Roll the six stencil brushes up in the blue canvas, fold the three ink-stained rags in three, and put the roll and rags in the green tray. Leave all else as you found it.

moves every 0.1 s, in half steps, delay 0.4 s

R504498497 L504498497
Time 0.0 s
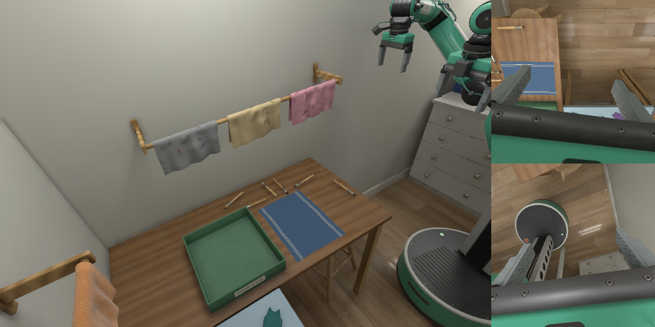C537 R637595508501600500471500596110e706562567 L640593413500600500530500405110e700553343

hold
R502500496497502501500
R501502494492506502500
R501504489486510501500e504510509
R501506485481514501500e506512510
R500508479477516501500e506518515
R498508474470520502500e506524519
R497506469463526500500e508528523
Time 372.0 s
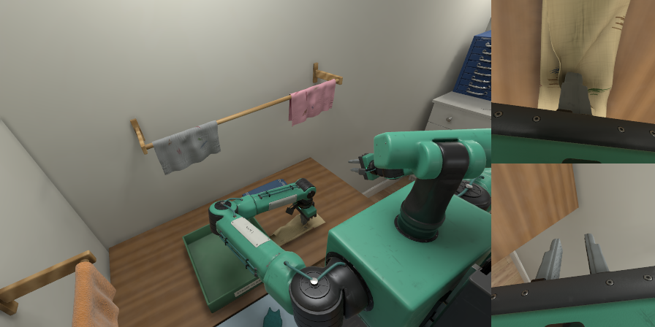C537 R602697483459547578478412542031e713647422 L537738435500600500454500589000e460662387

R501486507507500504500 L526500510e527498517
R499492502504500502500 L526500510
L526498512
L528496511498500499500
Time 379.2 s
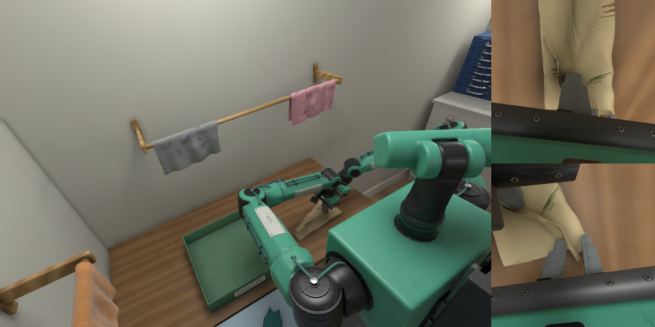C537 R571737466451587501455474585022e681648452 L563735447498600505454495588000e484662400

hold
R499498497500500500497
hold
R499498497500502500506
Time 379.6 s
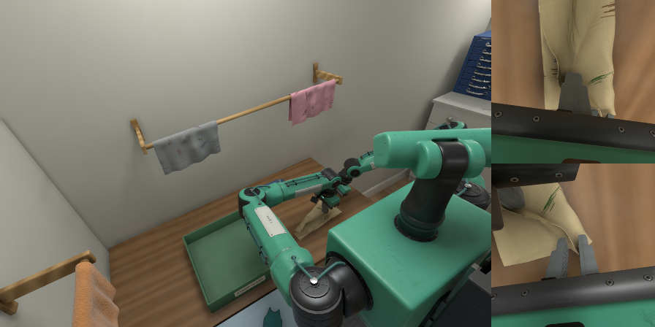C537 R571737467452588501455474585008e681648452 L563735447498600505454495588000e484662400

R499498497500500500497
R499498497500500500497
hold
hold
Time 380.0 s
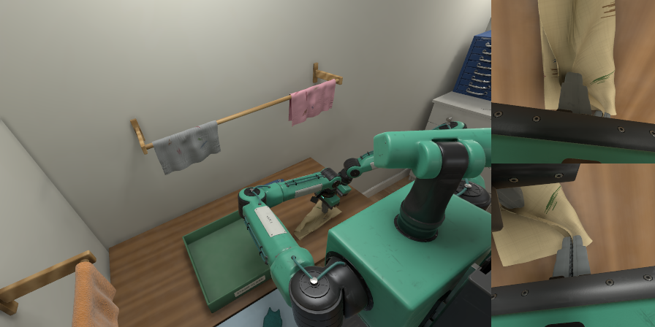C537 R571737467452587501455474586006e681649452 L563735447498600505454495588000e484662400

R499498497500500500497
R499498497500500500504
hold
hold
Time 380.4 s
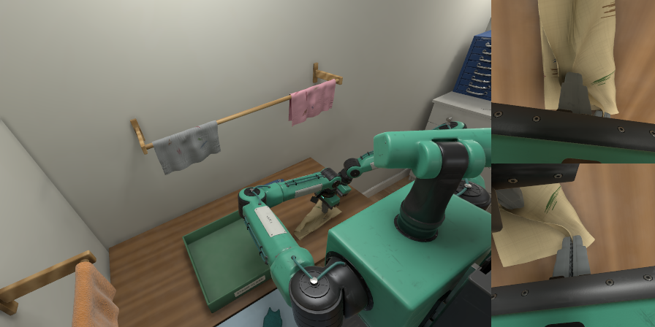C537 R571737466452587501455474586002e681649452 L563735447498600505454495588000e484662400

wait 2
L497496496
L495494497
L490492497498500499500
L489490496
L487486495498500499500
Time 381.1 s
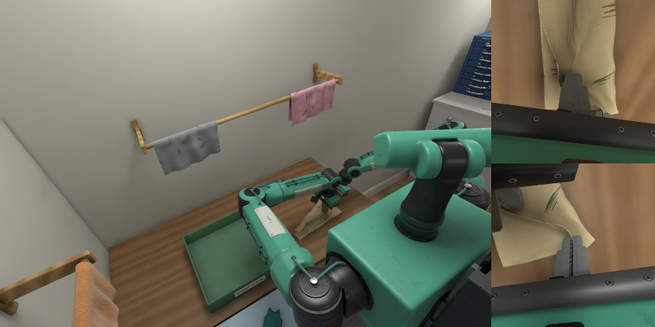C537 R571737466451587501455474586002e681649452 L563735446498600505454495588000e484662400

L486484492
L482484490498500499500
L480482487
L476480485496500498500e477486492
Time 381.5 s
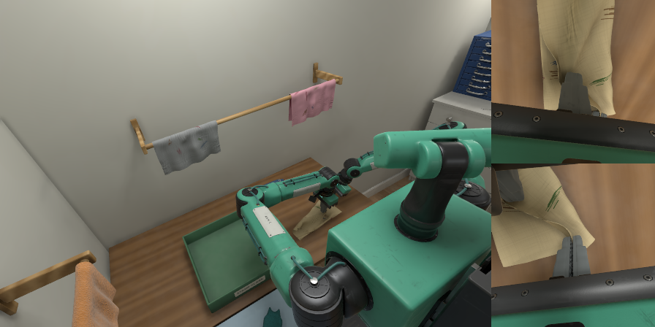C537 R571737466451587501455474586002e681649452 L561733446498600503454496588000e482661399

L475478484
L474480481498500499500
L471484477498500499500
L464488474
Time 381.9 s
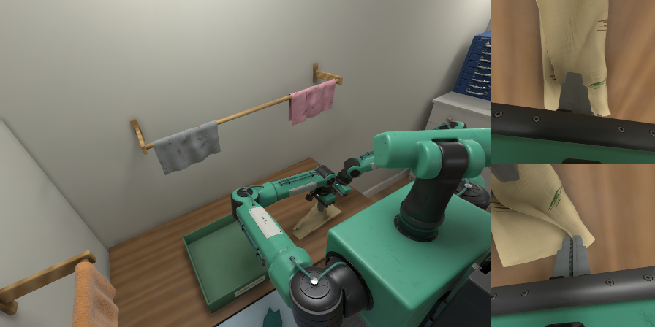C537 R571737466451587501455474586002e681649452 L556729444499600502453498588000e477659398

L460494469498500499500
L458500464
L457502463
L457504463e455498469
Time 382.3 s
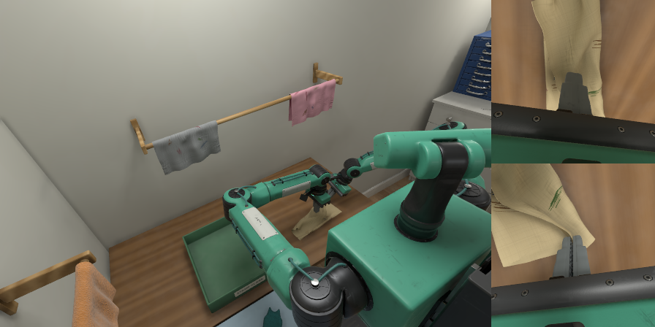C537 R571737466451587501455474586002e681649452 L551726440500600501453499589000e472657395

L458504461e459492471
Re494496503 L459502462e460496469
L462502466
L470500475
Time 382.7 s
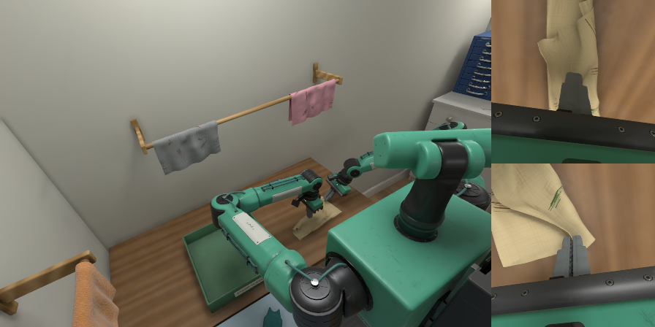C537 R571737466451587501455474586002e681649452 L541726433500600500453500589000e462657389

L480500482
hold
L497500496
hold
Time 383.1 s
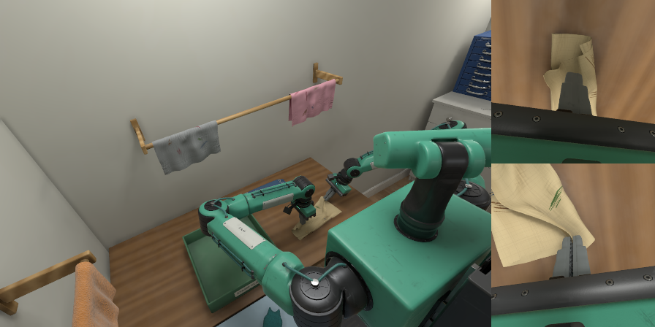C537 R571737466452587501455474586002e681648452 L533727425500600500453500588000e453656382

hold
L503498495504500502500
L508498493505500503508
L515498490509500505500
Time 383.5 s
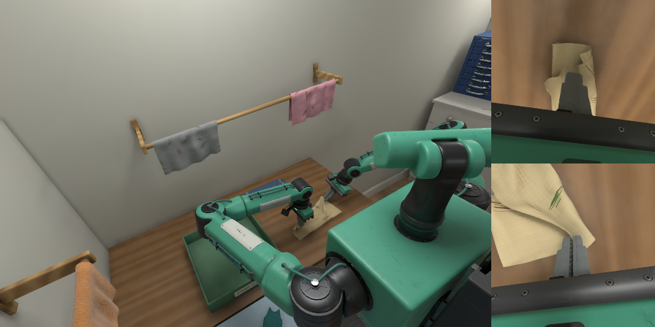C537 R571737467451587501455474586002e681648452 L531728424500600500453500589000e451656380

L519500485515500506508
L521500482517498507500
L521500482516498509505
L524498481518500510500
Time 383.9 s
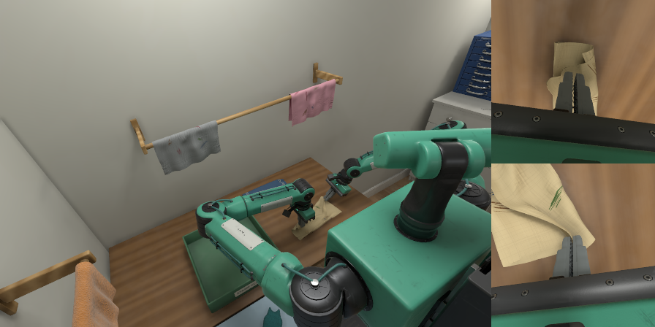C537 R571737466452587501455474586002e681648452 L533728423498600504453496588006e452656381

L524498481518500510505
L524500481516500509500
L524500481516500509504
L520502484520500509500
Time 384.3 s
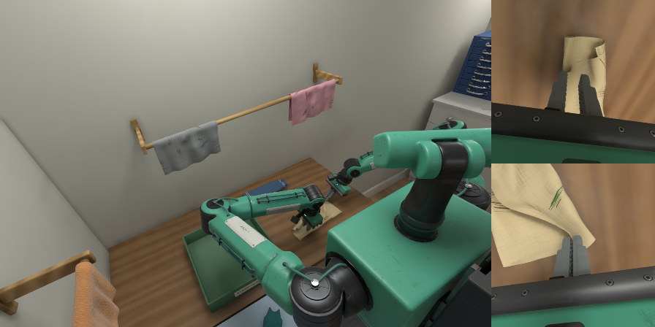C537 R571737466452587501455474586002e681648452 L537728420492599515453483587016e454656384

L518504487522500510500e535500524
L515508490523500512500
L514510492525500513504
L513510493525500513500
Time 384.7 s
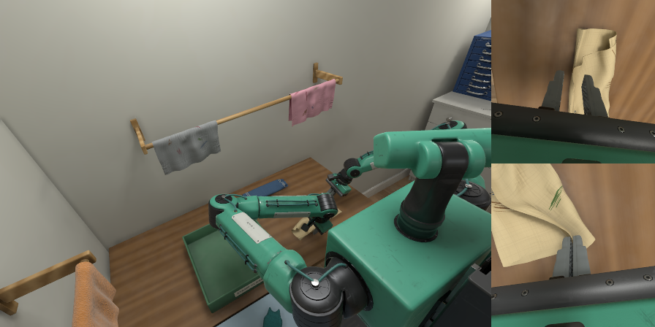C537 R571737466451587501455474586002e681648452 L543728416485595528455469584025e460656388

L510510494523500512500
L506508494518500510500
L503504495512500507500
hold
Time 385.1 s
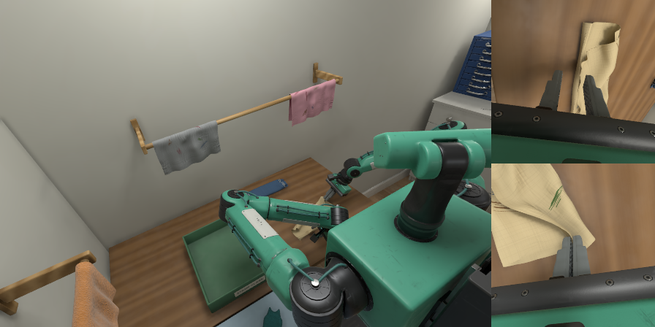C537 R571737466451587501455474586002e681648452 L546730415475585547460447575029e471658395

hold
hold
L499496502504500502500
L496494507507500504493
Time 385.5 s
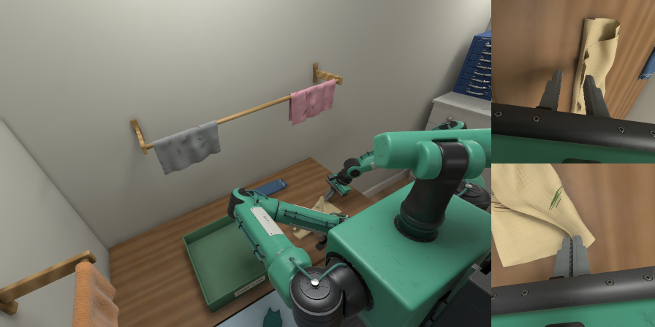C537 R571737466451587501455474586002e681648452 L547732414471579555463438569029e476659397

L493492512509500505500
L491488513511500504500
L491492513511500504500
L492498511509500505500
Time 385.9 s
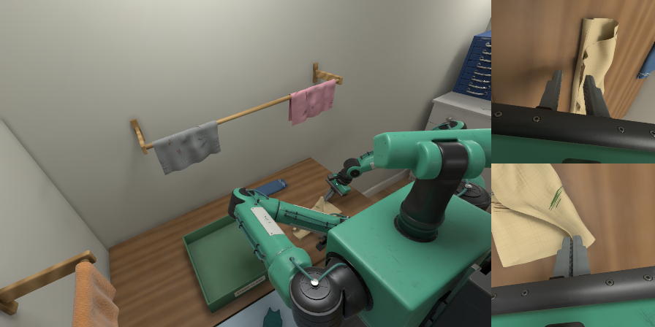C537 R571737466451587501455474586002e680648452 L547731415470577557464436568022e477659398

L492504510
L492508510502500501497e500494500
L493510508
L493510508
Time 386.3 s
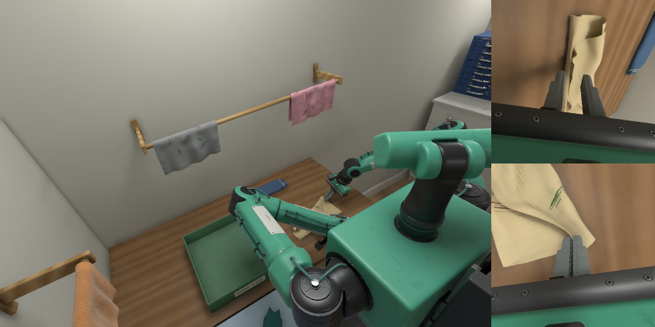C537 R571737466452587501455474586002e681648452 L545730419467571562467430563022e478658398

L493510508
L495508509
L496508507
L494510506
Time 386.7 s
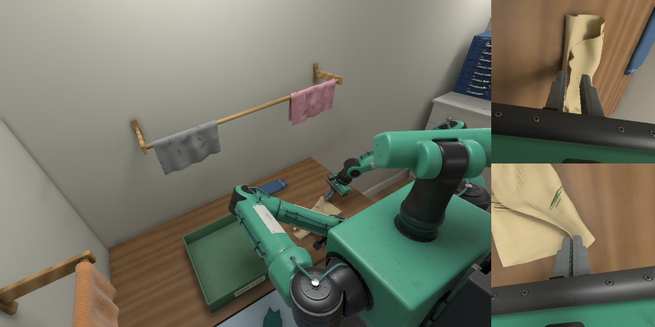C537 R571737466451587501455474586002e680648452 L544733421467571563467429562019e478658398

L495508504
L496504503
hold
hold
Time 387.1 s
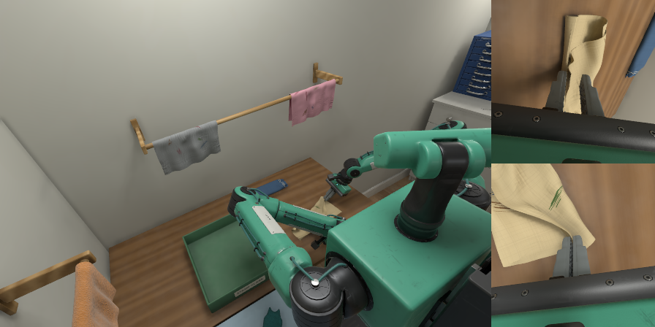C537 R571737466451587501455474586002e680648452 L543735423467571563467429562019e477658398

hold
hold
hold
L499498497500500500492
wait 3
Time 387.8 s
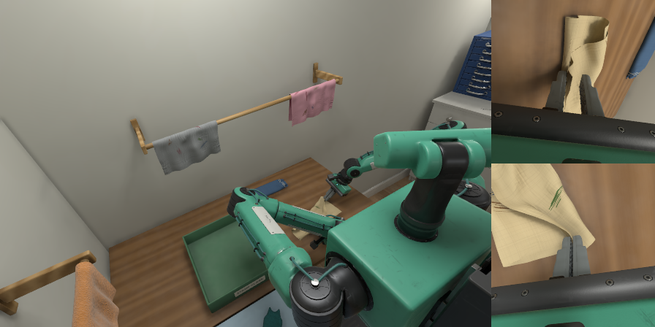C537 R571737466451587501455474586002e680648452 L542736424467571563467429562019e477659398

L498500499500500500497
L498500499500500500504
L501498498
hold
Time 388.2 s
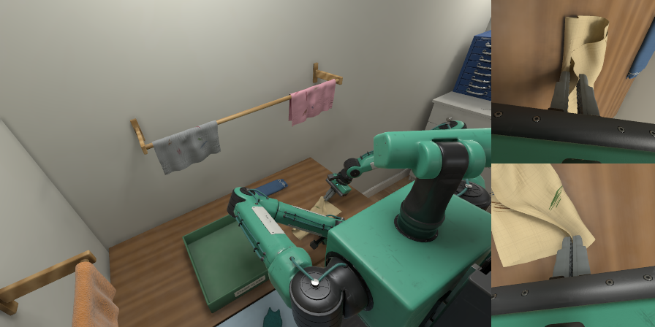C537 R571737466451587501455474586002e680648452 L542736424467571563467429562011e477659398

L499498497
hold
hold
hold
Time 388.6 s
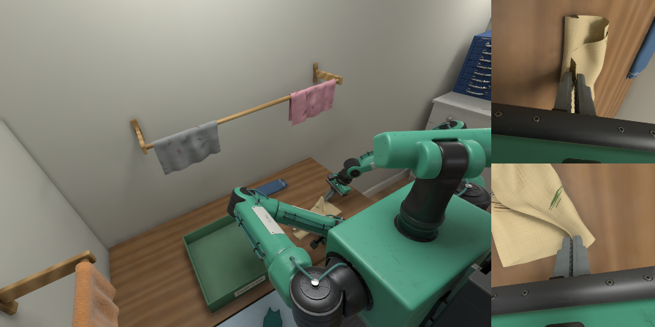C537 R571737466451587501455474586002e680648452 L542736424467571562467429563005e477659398

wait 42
L499498497500500500497
hold
hold
hold
hold
L499500497500500500504
hold
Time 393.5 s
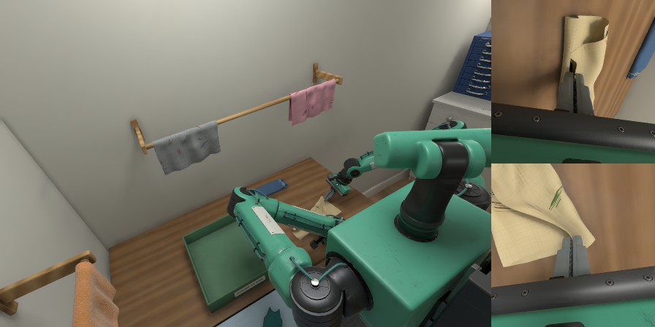C537 R571737466451587501455474586002e680648452 L542736424467571562467429563002e477659398

L501498498
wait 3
R499496497501500498500 L496496498
R499494497 L496494498498500499500
R499490497502500496500 L494490499495500497500
R499488497503502495500 L491486500494500494500
R497488496501502494500 L491484500494500494500
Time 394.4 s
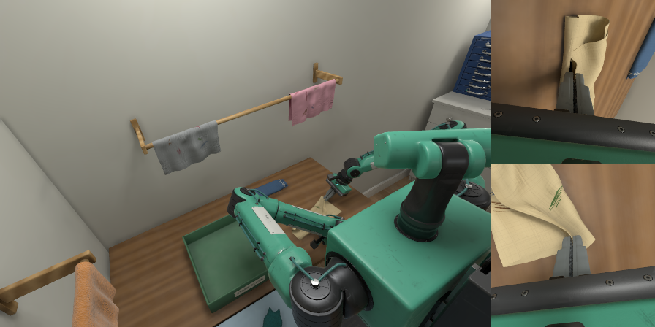C537 R571737466452588501455474586002e680648452 L542736424467571562467429563002e476658398

R497486496501500494500 L491484500491500495500
R499486497502500492500 L487484502491500495500
R498486499502502492500 L486484504491500495500
R496484500502502492500 L484484505489500494500
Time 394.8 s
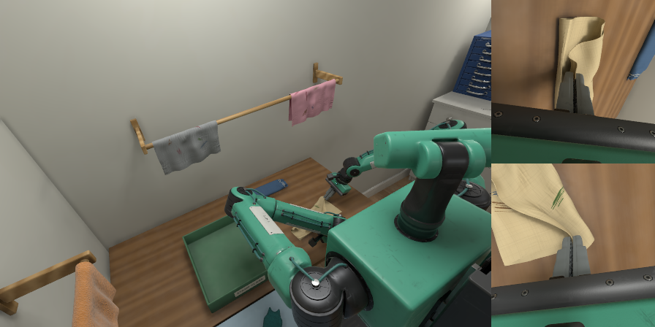C537 R571735467454589502455474586002e680647452 L541734424469574560465432565002e474657396

R496482500503502490500 L482484508489500494500
R496482500502502488500 L479484509488500493500
R496484500502502488500 L478482511488500493500
R494484499501504489500 L478482511488500493500
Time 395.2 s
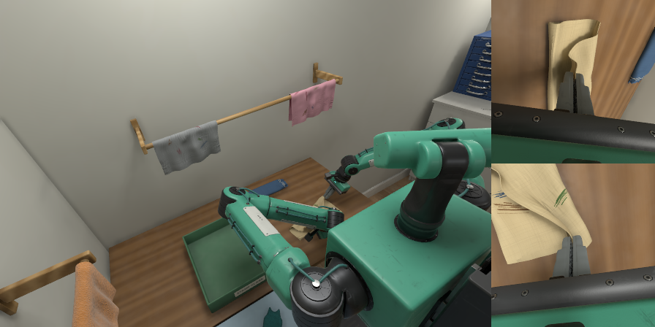C537 R571732467459591504454476586002e677645454 L539730425472579554463439570002e467652393

R494484499501504489500 L478482511488500493500e473476483
R495484502502502488500 L478484511488500493500
R494484503504502489500e468482512 L477484513488500493500
R494486503504502489500 L476486514488500493500
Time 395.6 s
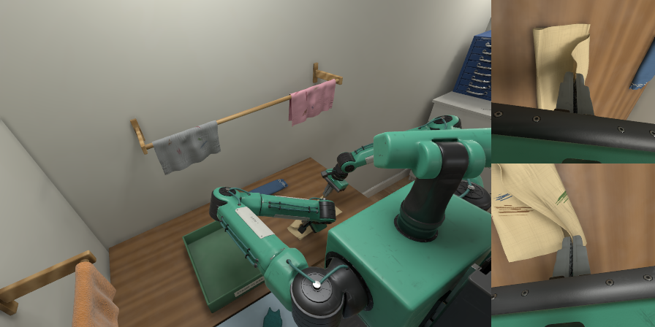C537 R570729467468594506454479586002e673642456 L534727428476585546460448575002e460648389

R494488503502502488500 L476490514486500492500
R493488505501502489500 L478494515486500492500
R492488507503502490500 L479496518488500493500
R492490507504502489500 L479496518488500493500
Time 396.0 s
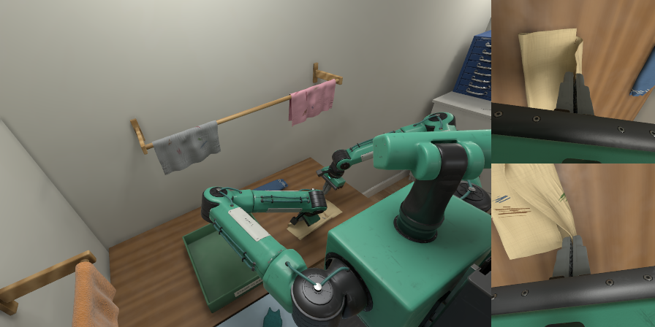C537 R569726468475596508454481587002e669639458 L530724431480590539458456579002e456645386

R492490507502502488500 L479496518488500493500
R493488505501502489500 L477496517488500493500
R494488506502500492500 L479496518488500493500
R495492504502500492500 L481496519489500494500
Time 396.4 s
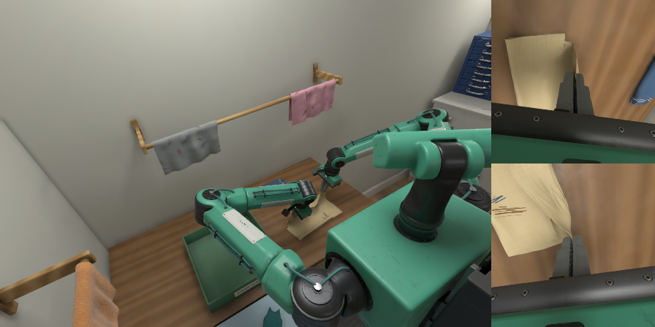C537 R567724470484598511454483587002e662636460 L524723435486595528455469584002e452644382

R497496501 L482496515489500494500
L485496510491500495500
L490498506
L495498502498500499500
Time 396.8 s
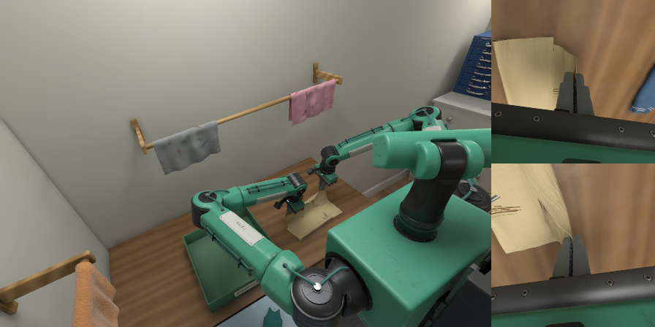C537 R566722472491599512453485587002e658634461 L520722439490598519454479586002e450644381

hold
hold
hold
hold
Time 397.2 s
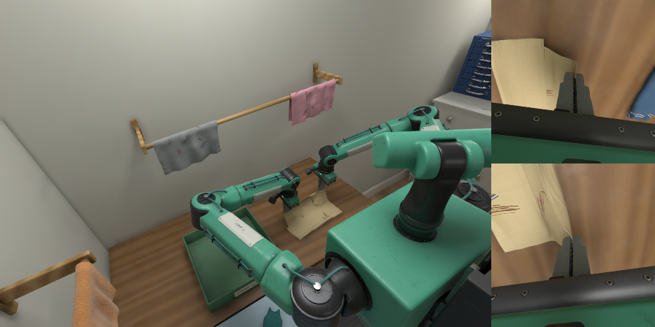C537 R565722472493599512453486587002e656634462 L517722442494599513454485587002e449645380

R501496494503500499500 L503496495502500501500
R504494489506500501500 L506496489505500503500
R508492481511500506500 L508494481509500505500
R511492476514500508500 L510492478511500506500
R514494474514502508500 L513492475510500508500
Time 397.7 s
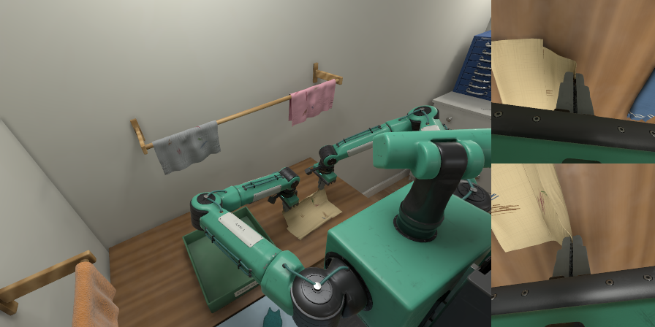C537 R565722472493599512453486587002e656634462 L517722443494599513453486587002e449645380

R514496474514502508500 L514494474511500508500e506488506
R514500474517500507500 L515496472514500508500e506488506
R513504473517500507500 L514498474514500508500
R514506471516500509500 L513504473514500508500
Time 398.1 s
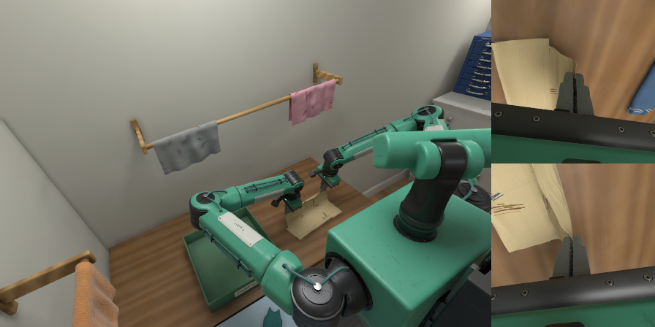C537 R568720467489597522455475586002e661634460 L519720438489597520454477586002e449643380

R514510471514500508500 L513508473514500508500
R513508473514500508500 L514506474514500508500
R512510474517500507500 L513508473514500508500
R511512476517500507500 L512510474515500506500
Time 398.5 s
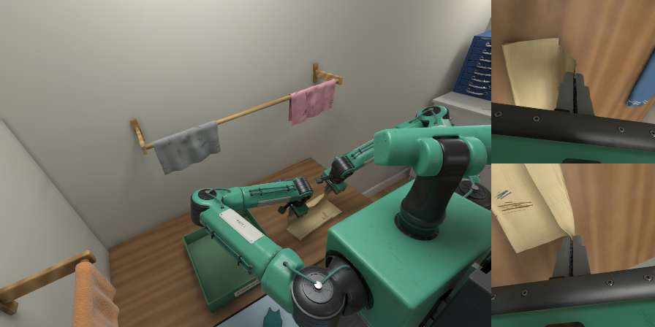C537 R570721463484593533457464582002e664634459 L522720433484594529456467583002e450641381

R510514478514500508500 L511512476514500508500
R509516480512500507500 L510512478514500508500
R510518482512500507500 L509514480512500507500
R508518481512500507500 L508516481512500507500e519512515
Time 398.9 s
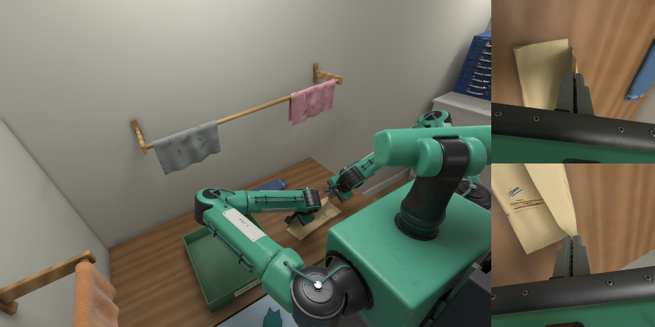C537 R573723457478587543459451577002e667639459 L525722428479589539458455579002e452643383

R508516481512500507500e496526500 L508516481512500507500
R508516486513500505500e492522502 L507516483512500507500
R503516490511500504500 L506516485511500506500
R503518490509500505500 L505516487511500506500
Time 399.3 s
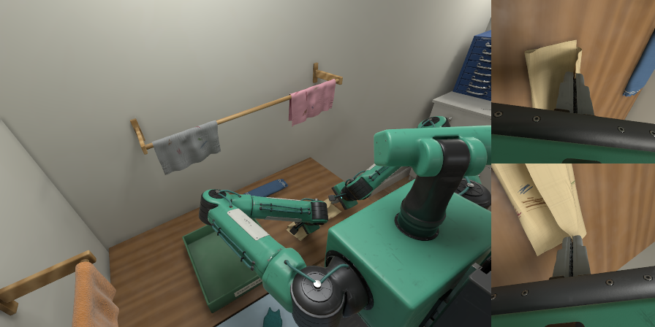C537 R575728453473581552463441572002e669647458 L528726423473583549461444573002e457647386

R503518490507500504500e505534496 L504518489509500505500
R502516492507500504500e508538493 L503516490507500504500
R501514494507500504500e506532494 L502516492508500502500
R501510494505498503500e501522494 L502516492508500502500
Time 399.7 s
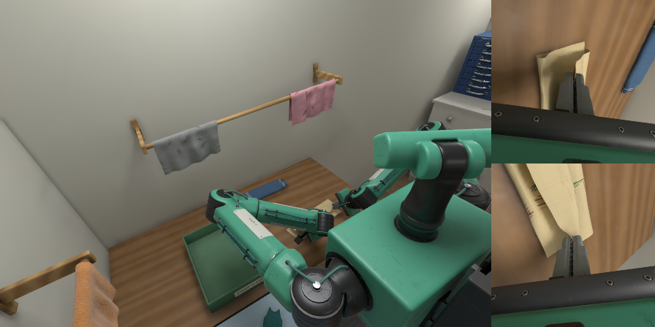C537 R577732450470575559465434566002e668652458 L529730420470577556464436568002e461651389

R500506496504500502500 L501514494507500504500
L500510496
L500506496504500502500
hold
